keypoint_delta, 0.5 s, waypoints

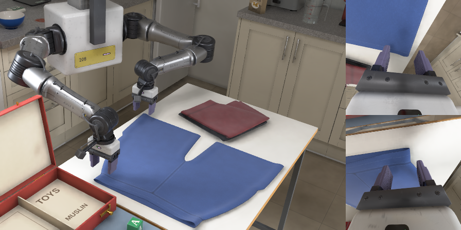R -158 910 1223, 0 100 0, -88 0 47, 59. L -44 912 1634, 0 100 0, -91 0 42, 59. Base. Camera 969, 4 50 87, 100 -8 0

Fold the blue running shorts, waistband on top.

R505542496498499496501500501 L501541501502501501500500498 B500500500
